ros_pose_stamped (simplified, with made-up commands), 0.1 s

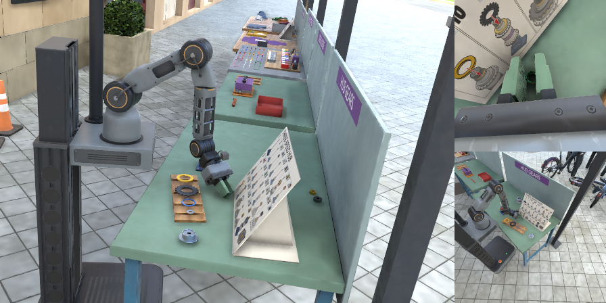R 448 -199 877, 49 -63 -60, -78 -62 0, 15. Base. Camera 227 -1645 1617, 13 92 -37, 99 -10 11
pose: {position: {x: 0.4483, y: -0.1989, z: 0.8774}, orientation: {x: 0.806, y: -0.390, z: 0.400, w: 0.196}}
gripper: {position: 0.0154}
base: {forward: 0.0000, left: 0.0000, turn_left: 0.000}

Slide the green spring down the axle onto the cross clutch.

pose: {position: {x: 0.4474, y: -0.1971, z: 0.8863}, orientation: {x: 0.806, y: -0.389, z: 0.400, w: 0.196}}
gripper: {position: 0.0116}
